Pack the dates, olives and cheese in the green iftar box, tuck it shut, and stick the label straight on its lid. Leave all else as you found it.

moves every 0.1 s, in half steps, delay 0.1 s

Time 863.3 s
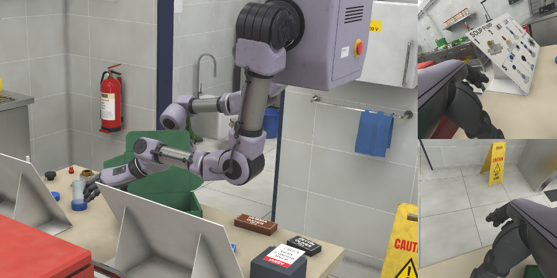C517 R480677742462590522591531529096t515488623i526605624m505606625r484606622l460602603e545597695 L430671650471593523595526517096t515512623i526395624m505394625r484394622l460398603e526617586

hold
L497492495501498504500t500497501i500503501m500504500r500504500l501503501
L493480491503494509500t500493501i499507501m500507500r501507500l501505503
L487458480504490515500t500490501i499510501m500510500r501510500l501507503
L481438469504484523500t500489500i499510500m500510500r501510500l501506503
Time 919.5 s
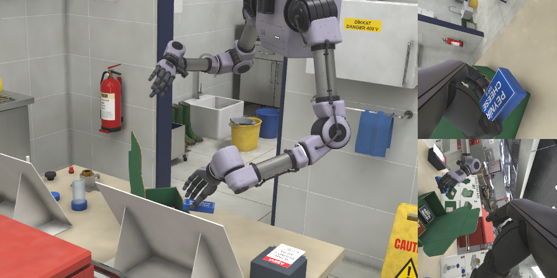C517 R458613751449574457533471410096t515488623i526605624m505606625r484606622l460602603e536595836 L492674658442581494499492400051t515487624i523421625m505421625r487428622l466427610e592614650

L407494552507468497500
L408498554511468496500
L414496555511470496500
L434494544509478495500
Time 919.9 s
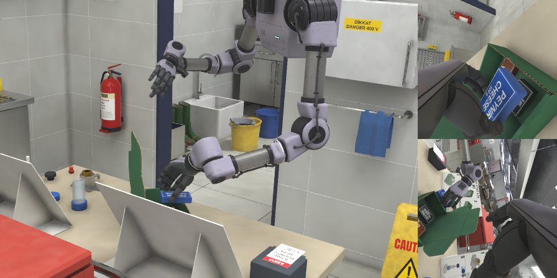C517 R458613751449574457533471410096t515488623i526605624m505606625r484606622l460602603e536595836 L473674668447583486521497402051t516487624i523421625m505421625r487428622l466427610e578617662

L459494530507486497500
L481498515
hold
hold
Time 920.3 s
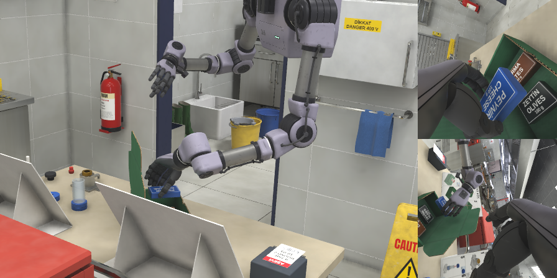C517 R458613751449574457533470410096t515488623i526605624m505606625r484606622l460602603e536595836 L468673673449585485528499404051t516487624i523421625m505421625r487428622l466427610e573617666

hold
L496514499
L492532499
L486556500502502500500
L482574497
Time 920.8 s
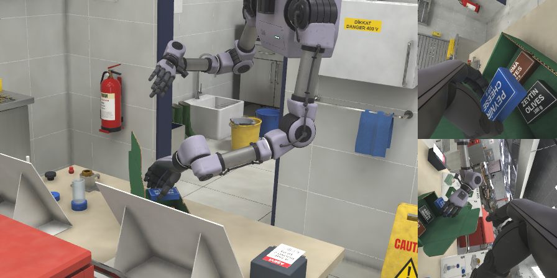C517 R458613751449574457533470410096t515488623i526605624m505606625r484606622l460602603e536595836 L466680673449585486527500404051t516487624i523421625m505421625r487428622l466427610e570617666

L482578497
L488574496
L496562497
L500548498
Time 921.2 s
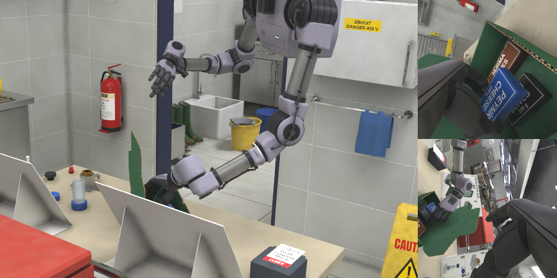C517 R458613751449574457533471410096t515488623i526605624m505606625r484606622l460602603e536595836 L464693672449585486526501404051t516487624i523421625m505421625r487428622l466427610e560615665

L500530500
L500516500t500485498i499509499m500506499
L500506500t500495500i500503500m500502500
L500502500t500501500i500499500m500499500
